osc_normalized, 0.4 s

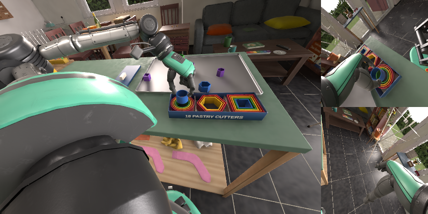R 461 -259 366, -1 0 -100, 100 0 -1, 96, tips 15 -12 123, 21 106 124, 4 106 125, -13 107 122, -28 104 102. L 334 327 85, -1 -1 -100, -50 86 0, 25, tips 15 -19 124, 15 -73 125, 6 -45 62, -10 -42 56, -22 -42 51. Base. Head 57 40. Camera 118 71 354, 30 64 -70, 83 -54 -14

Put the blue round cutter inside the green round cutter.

[0.000, 0.000, 0.000, 0.000, 0.000, 0.000, -1.00, 0.000, 0.000, 0.000, 0.000, 0.000, 0.000, 0.000, 0.000, 0.000, 0.000, 0.000, 0.000, 0.000, 0.000, 0.000, -0.009, -0.010, -0.042, 0.000, 0.000, 0.000, 0.79, 0.000, 0.000, 0.000, 0.000, 0.000, 0.000, 0.000, 0.000, 0.000, 0.000, 0.000, 0.000, 0.000, 0.000, 0.000, 0.000, 0.000, 0.000, 0.000, 0.000]
